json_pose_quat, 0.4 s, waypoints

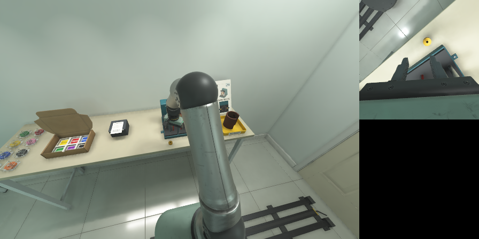R 539 63 144, 1 0 -100, 56 83 1, 46. Base. Head -11 43. Camera 13 134 742, 72 -14 -68, -20 -98 0
{"arm": {"position": [0.539, 0.063, 0.144], "rotation": [0.004, 0.293, 0.956, 0.002], "gripper": 0.046}, "base": [0.000, 0.000, 0.000], "head": [-0.199, 0.751]}

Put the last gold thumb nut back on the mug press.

{"arm": {"position": [0.548, 0.091, 0.059], "rotation": [0.002, -0.048, 0.999, -0.001]}}
